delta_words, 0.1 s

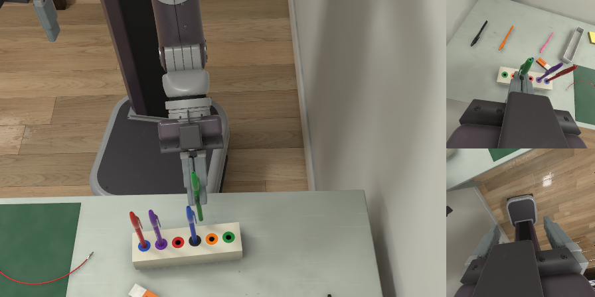R -344 579 637, 0 100 0, -99 0 16, 94. L -69 725 405, 7 64 -76, -100 0 -9, 6. Camera 847, -3 83 56, 100 4 0

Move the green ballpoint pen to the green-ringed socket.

R right 0 tipaway 0 L right 29 down 2 near 13 tipaway 0 close 6
